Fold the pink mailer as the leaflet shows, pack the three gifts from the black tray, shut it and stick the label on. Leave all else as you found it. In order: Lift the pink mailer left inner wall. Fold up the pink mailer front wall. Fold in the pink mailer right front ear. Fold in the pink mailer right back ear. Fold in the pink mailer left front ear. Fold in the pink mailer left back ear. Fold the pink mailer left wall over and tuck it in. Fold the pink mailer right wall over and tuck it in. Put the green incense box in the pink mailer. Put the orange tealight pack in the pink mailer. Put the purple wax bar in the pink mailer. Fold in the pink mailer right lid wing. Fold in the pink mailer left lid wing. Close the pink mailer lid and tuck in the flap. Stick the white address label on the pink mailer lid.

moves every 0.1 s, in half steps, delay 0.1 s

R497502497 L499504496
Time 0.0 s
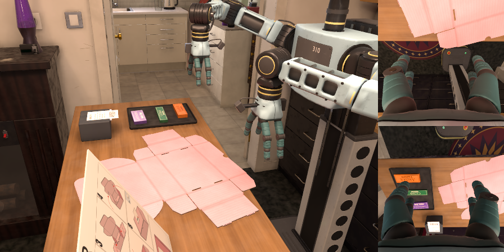C528 R509588527500600500524500403112t519434631i519566631m481566631r481434631e539538594 L552605437500600500476500597112t519566631i519434631m481434631r481566631e610562389

R497498497 L497498497
R497486497e506486516 L497488497e493482501
R497468497e506468516 L497470497e493464501
R497450497e506450516 L499452498e493448501
R499436496e507440515 L499438498e491438502
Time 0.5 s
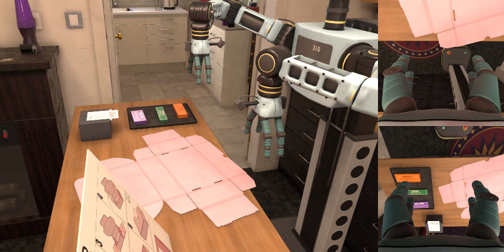C528 R509585527500600500524500403112t519434631i519566631m481566631r481434631e539534594 L552602437500600500476500597112t519566631i519434631m481434631r481566631e610558389

R499434496e507440515 L499434498e491438502
R497438497e507442515 L497438497e491440502
R497444497e506446516 L497444497e493442501
R497446497e506444516 L497446497e493440501
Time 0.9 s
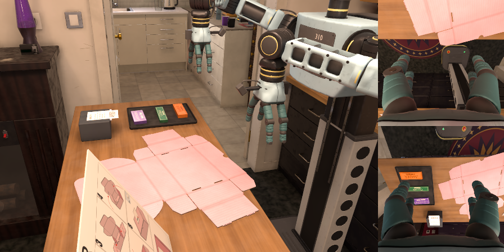C528 R509574527500600500524500403112t519434631i519566631m481566631r481434631e539524594 L552591438499600500476500597112t519566631i519434631m481434631r481566631e610548389

R497446497e506444516 L499446496e494440502
R497446497e506444516 L499448496e494440502
R497454497e504448517 L499456496e494444502
R496468495e504460517 L497470497e494454502
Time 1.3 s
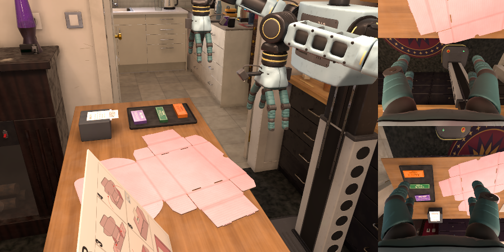C528 R509565527500600500524500403112t519434631i519566631m481566631r481434631e539515594 L552582437500600500476500597112t519566631i519434631m481434631r481566631e610539389

hold
hold
hold
hold
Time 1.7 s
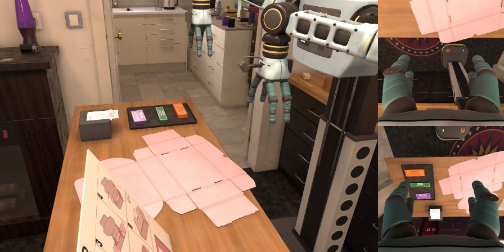C528 R509562527500600500524500403112t519434631i519566631m481566631r481434631e539512594 L552579438500600500476500597112t519566631i519434631m481434631r481566631e610536389

hold
B503503500
B511511500
B522522500
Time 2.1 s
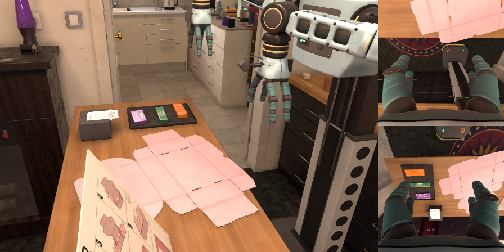C528 R509562527500600500524500403112t519434631i519566631m481566631r481434631e539512594 L551579437499600499476500597112t519566631i519434631m481434631r481566631e610536388

B532532500
B537538501
R492504488 B538538501
B533534501
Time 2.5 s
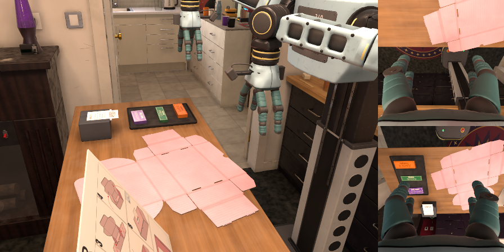C528 R498562509500600500524500403112t519434631i519566631m481566631r481434631e529512578 L541579419500600500476500597112t519566631i519434631m481434631r481566631e602536374

B525525500
B513514500
hold
hold
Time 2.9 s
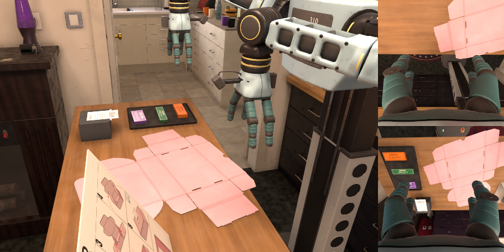C528 R492562499500600500524500403112t519434631i519566631m481566631r481434631e522512567 L535579409500600500476500597112t519566631i519434631m481434631r481566631e594535360

hold
hold
hold
hold
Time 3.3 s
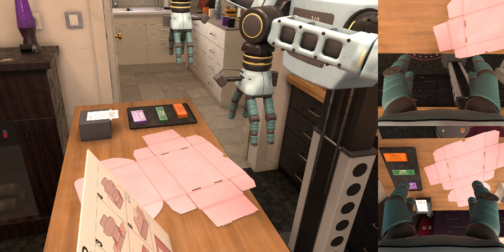C528 R493562499500600500524500403112t519434631i519566631m481566631r481434631e522512566 L535579409500600500476500597112t519566631i519434631m481434631r481566631e594536361

hold
hold
R499502498 L499502498
R501508492499496498500
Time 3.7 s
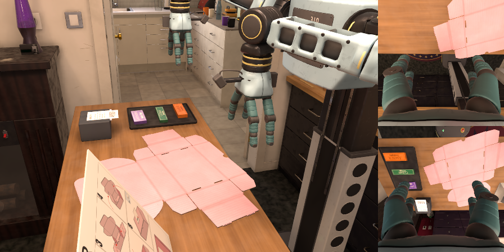C528 R493562499500600500524500403112t519434631i519566631m481566631r481434631e522512566 L535579409500600500476500597112t519566631i519434631m481434631r481566631e594535360

R503518479495490494500
R510530462489478491500e499510508
R521546445481466484500e498510504
R533560427472454482500e494518500
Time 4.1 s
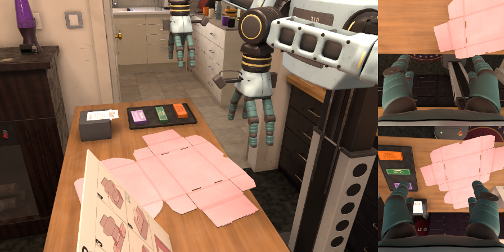C528 R495566494504600495533494406112t519434631i519566631m481566631r481434631e521513564 L535579409500600500476500597112t519566631i519434631m481434631r481566631e594535360

R545574411461446478500e489526493
R555584395451438476500e488534495
R563590383439436478500e484540487
R568592373429436482500e483546483
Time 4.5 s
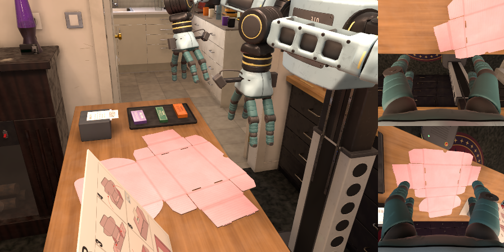C528 R503578479521595476559468426112t519434631i519566631m481566631r481434631e518518560 L535579409500600500476500597112t519566631i519434631m481434631r481566631e594535360

R571586361418440491500e484550482
R565566345406446507500e485552476
R554544333396456526500e487552472
R537526331393470544500e489550472
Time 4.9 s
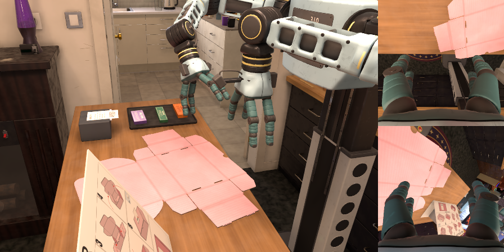C528 R514588458535579449574444464112t519434631i519566631m481566631r481434631e516524555 L535579409500600500476500597112t519566631i519434631m481434631r481566631e594536361

R518522343399488560500e491552468
R497528364413504574500e491556468
R477542390434520586500e496558467 Le493494501
R460544416456534596500e499558464 Le493496501
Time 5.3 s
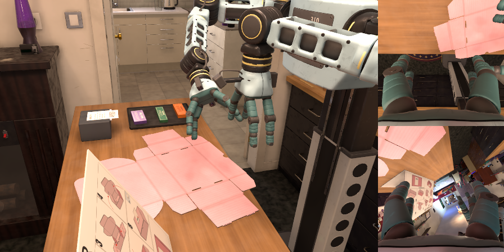C528 R517591432521550416592461499112t519434631i519566631m481566631r481434631e514532547 L535579409500600500476500597112t519566631i519434631m481434631r481566631e594536361

R441534437477550599500e502554462
R412514459497570586500e506558464
R392514490523584567500e508560467 Le494500502
R393532528548588543500e512568471
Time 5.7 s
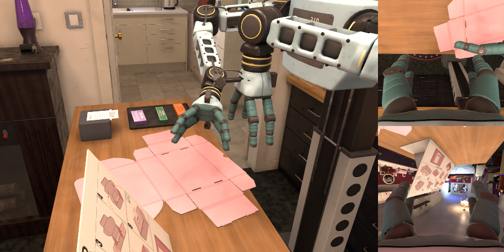C528 R503594422467536413594513470112t519434631i519566631m481566631r481434631e514543537 L535579409500600500476500597112t519566631i519434631m481434631r481566631e594535360

R418558564573582521500e515568474
R432568592580580489500e517568483
R436566613569582454500e519568494
R445562623553584426500e519564507
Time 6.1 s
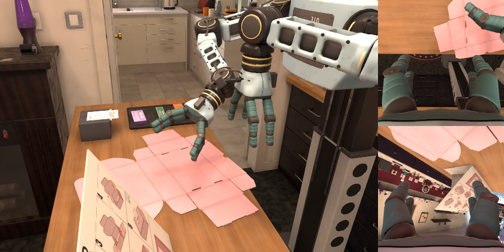C528 R489603435436562455573533440112t519434631i519566631m481566631r481434631e517554532 L535579409500600500476500597112t519566631i519434631m481434631r481566631e594535361

R467560625541578412500e519560516
R497558616531566407500e518554518
R520550601527552411500e518546521
R535538584521538419500e515538521
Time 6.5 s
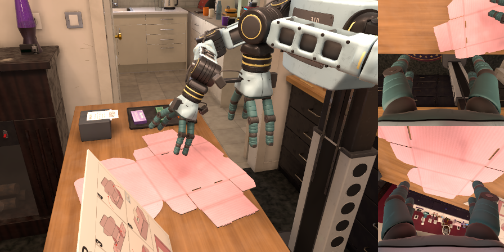C528 R487613455463592491557515419112t519434631i519566631m481566631r481434631e520563533 L535579409500600500476500597112t519566631i519434631m481434631r481566631e594535361

R537526565514526430500e513532521
R532516546510518444500e511526519
R522510531506512461500
R511506517503506476500
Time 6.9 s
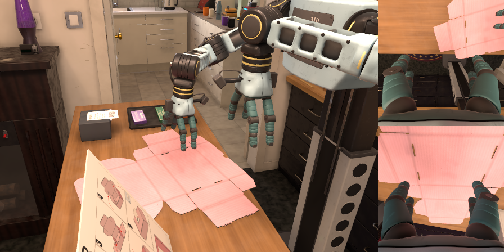C528 R493616464493600499550503414112t519434631i519566631m481566631r481434631e521567534 L535579409500600500476500597112t519566631i519434631m481434631r481566631e594535361

hold
hold
hold
hold
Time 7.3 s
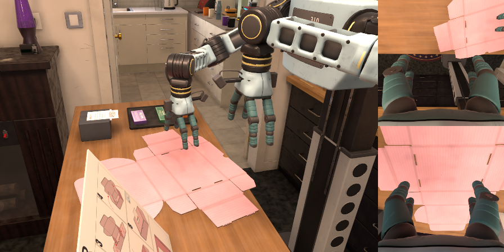C528 R495616466500600500549500413112t519434631i519566631m481566631r481434631e522568535 L535579409500600500476500597112t519566631i519434631m481434631r481566631e594535361

hold
hold
R495506494
hold
R496506493
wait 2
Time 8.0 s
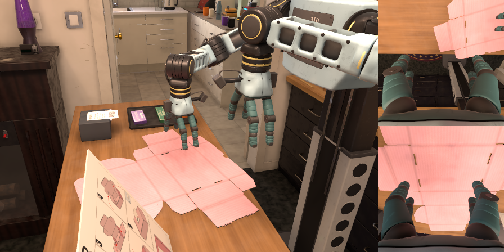C528 R494616466500600500549500413112t519434631i519566631m481566631r481434631e522567534 L535579409500600500476500597112t519566631i519434631m481434631r481566631e594535361

hold
L499504498
L498506504504500499500
L500510518514500498500
L501514541529498497500
L502518567544496496500
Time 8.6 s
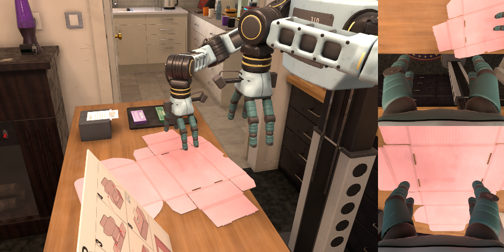C528 R494616465500600500549500413112t519434631i519566631m481566631r481434631e522567534 L535580411500600503476497597112t519566631i519434631m481434631r481566631e594536361

L501514591563492496500e504528502
L501504612579486493500e510532499
L496486627594476493500e516538500
L485464631607464490500e526542499
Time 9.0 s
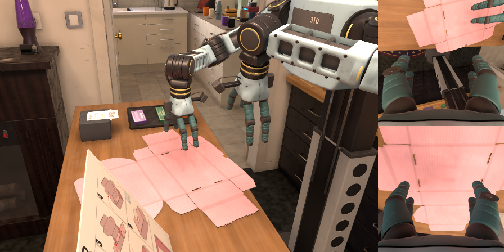C528 R494616465500600500549500413112t519434631i519566631m481566631r481434631e522567534 L536581424502595530472471592112t519566631i519434631m481434631r481566631e595539360

L466438621617450487500e531544500
L441416595623434481500e537544500
R497504497 L411402555627416476500e543542501
L381402502626398469500e551540501
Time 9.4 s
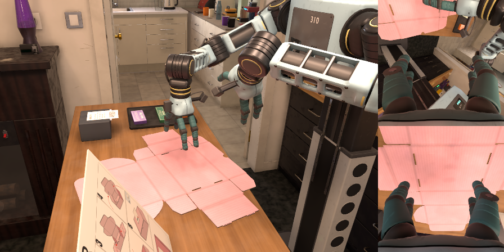C528 R494616466500600500549500413112t519434631i519566631m481566631r481434631e522567534 L530570448490555583448426543112t519566631i519434631m481434631r481566631e601548360

L358412445621386463500e554534501
L355424395611378463500e557526502
L368444360595376464500e549514502
L390480344576378456500
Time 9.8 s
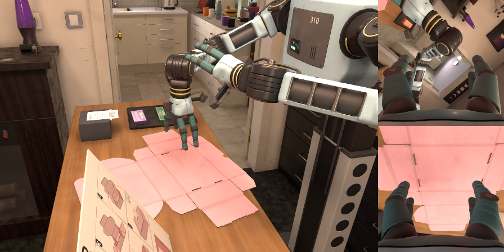C528 R494616466500600500549500413112t519434631i519566631m481566631r481434631e522567534 L511555444449508586433433467112t519566631i519434631m481434631r481566631e607552361

L416538337565388437500e538524507
L443600341562402418500e532540512
L475654353563418404500e532558520
L513690376565434394500e536566527
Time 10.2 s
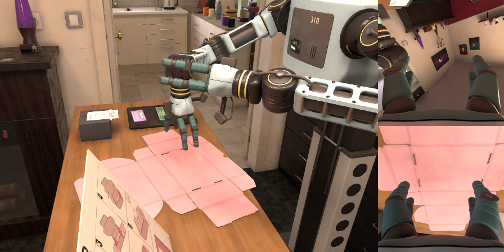C528 R494616466500600500549500413112t519434631i519566631m481566631r481434631e522567534 L495555418409503541459475412112t519566631i519434631m481434631r481566631e613554361

L551706406566450389500e544568530
L590700442567466390500e553564534
L617680474568482395500e557556536
L635650498567494403500e560544536
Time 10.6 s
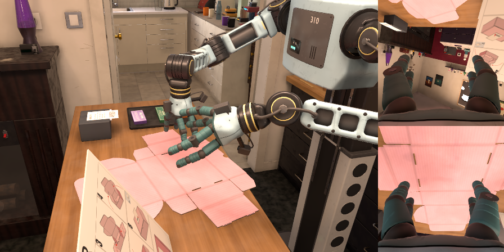C528 R494616465500600500549500413112t519434631i519566631m481566631r481434631e522568534 L503590400417551522494530405112t519566631i519434631m481434631r481566631e622565366

L639618512566502414500e560532533
L639588515565504426500e563520530
L629562513562504440500e562508526
L616540506555504450500e558500524
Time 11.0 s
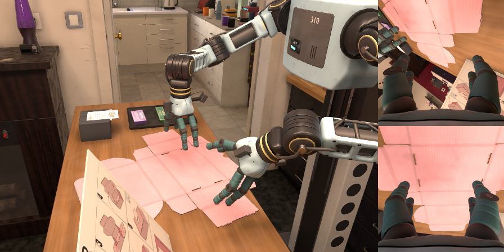C528 R494616466500600500549500413112t519434631i519566631m481566631r481434631e522567534 L525609402445571544516561422112t519566631i519434631m481434631r481566631e632570372

L596524502547504463500e551494520
L577514498539502472500e541492515
L554508496528502481500
L533506496518500487500
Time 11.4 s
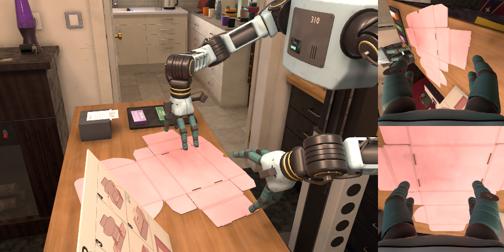C528 R494616466500600500549500413112t519434631i519566631m481566631r481434631e522567534 L540612404459567561527573438112t519566631i519434631m481434631r481566631e638569374

L517504496
L505504496505500496500
hold
hold
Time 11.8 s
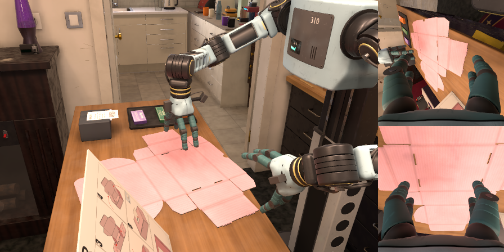C528 R494616466500600500549500413112t519434631i519566631m481566631r481434631e522568534 L545612404462564566531576444112t519566631i519434631m481434631r481566631e640569375

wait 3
L496506495
L495508494
hold
hold
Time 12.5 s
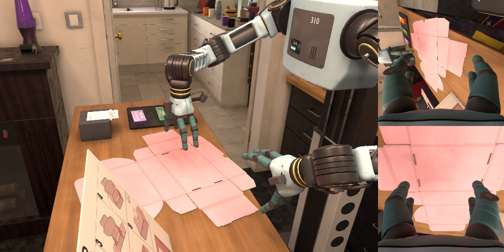C528 R494616466500600500549500413112t519434631i519566631m481566631r481434631e522568534 L545612403462564567532577444112t519566631i519434631m481434631r481566631e639569375

hold
R497506497 L497506497t500499500i500501500m500501500r500499500
R497526497 L497526500t500488500i500512500m500512500r500488500
R497550497 L495550504
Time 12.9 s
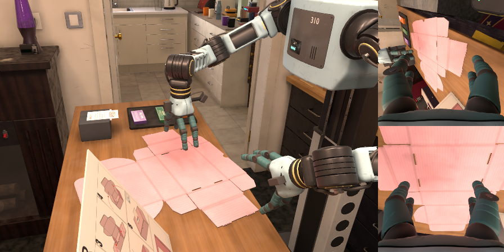C528 R494617466500600500549500413112t519434631i519566631m481566631r481434631e522568534 L545613403462564567532577444112t519565631i519435631m481435631r481565631e639569375

R497570497 L492570506t500489500i500511500m500511500r500489500
R496578498 L492578506t500489500i500511500m500511500r500490500
R497580497 L492580506t500489500i500511500m500511500r500489500
R497576497 L494576508t500489500i500511500m500511500r500489500
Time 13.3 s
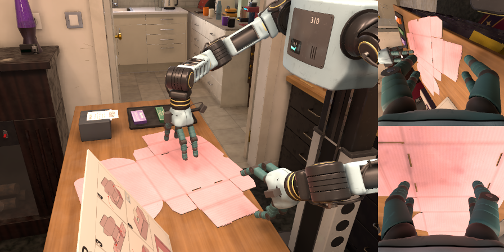C528 R494627466500600500549500413112t519434631i519566631m481566631r481434631e524570533 L544623405463564567531577444082t519548632i519450632m481450632r481550632e638572376

R497556497 L495556507t500489500i500511500m500511500r500490500
L497534503t500489500i500511500m500511500r500489500
R497514497 Lt500489500i500511500m500511500r500489500
Lt500488500i500511500m500511500r500489500
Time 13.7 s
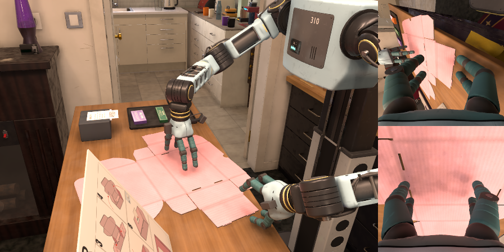C528 R494635466500600500549500413112t519434631i519566631m481566631r481434631e526573532 L543631406462564567531577444052t519533632i519464632m481464632r481536632e636576378

Lt500493500i500512500m500512500r500488500
L497504497500502500500t500494499i500506499m500506499r500493499
Li500506499m500506499r500494499
Lt500496499i500505499m500505499r500496499
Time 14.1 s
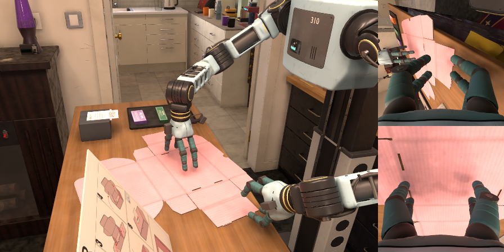C528 R494635466500600500549500413112t519434631i519566631m481566631r481434631e526573532 L543631406463564567531577444033t519524631i519474631m481474631r481526631e635576378

Lt500493498i500511497m500511497r500489497
R497512497 L499506496t500497500i500504499m500504499r500495499
R497526497 L499512498t500494498i500510497m500510497r500489497
R497538497 L499516498t500503502i500496502m500496502r500503502
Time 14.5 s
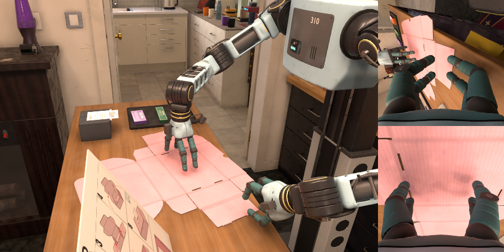C528 R494636466500600500549500413112t519434631i519566631m481566631r481434631e526574532 L543631406463564567531577444020t519519630i519482629m481482629r481518629e635576378

R497538497 L499520498500498500500t500504501r500505502
R497532497 L497520497i500494502m500494502
R497524497 L499520498
L496516498
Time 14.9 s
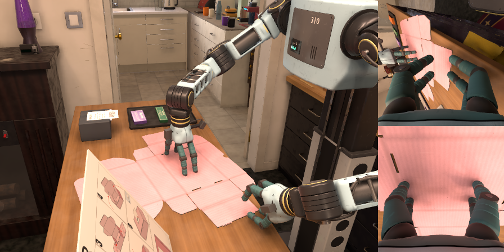C528 R494640466500600500549500413112t519433631i519566631m481566631r481433631e527575531 L544634406462564567531577444028t519522631i519478631m481478631r481522631e635578379

R496522498502500499500
hold
hold
Rt500502501r500502501 L496506495
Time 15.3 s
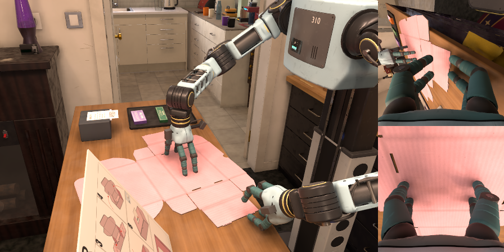C528 R494640466500600500549500413112t519433631i519567631m481567631r481433631e527575531 L544635406462564567531577444028t519522631i519478631m481478631r481522631e635578379

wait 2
L494512500
Rt500502501i500499501r500502501 L494518500
Rm500499501 L493522501
L493520501
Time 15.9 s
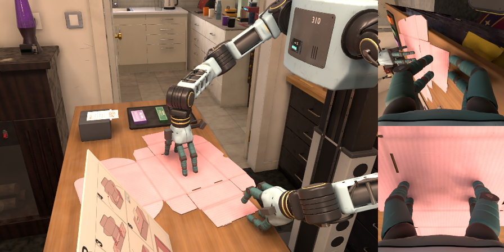C528 R494640466500600500549500413112t519433631i519567631m481567631r481433631e527575531 L544636407462564567531577444028t519522631i519478631m481478631r481522631e634579380

L491516505
R497522497t500502501r500503501 L488514510t500502501
Ri500498500 L484510519t500504502r500504501e502498499
Rt500503501m500498500 L483508523
